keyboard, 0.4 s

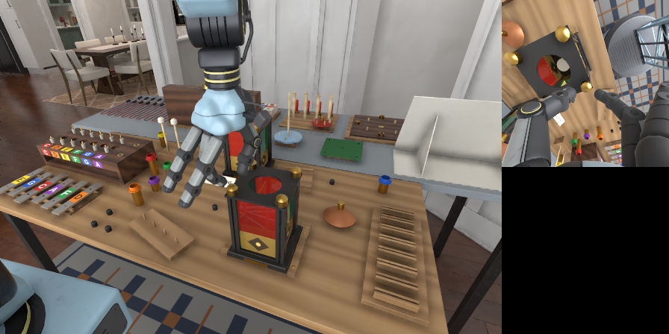R -52 298 466, 0 100 0, -74 0 -68, 32, tips 0 -29 175, 30 124 157, 0 27 178, -30 124 157. Base. Camera 541, -2 53 85, 100 4 0

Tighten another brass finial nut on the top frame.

> f2 s1 q1
